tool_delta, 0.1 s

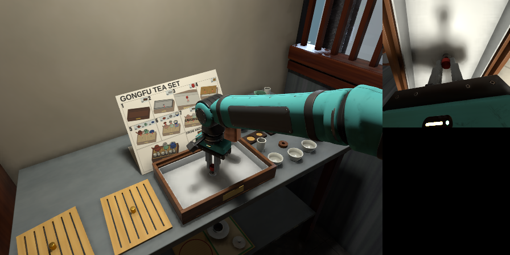R 41 576 591, 0 100 0, -78 0 63, 20. Camera 1425, -3 57 82, 100 6 0

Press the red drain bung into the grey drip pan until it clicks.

R500499504500500500480
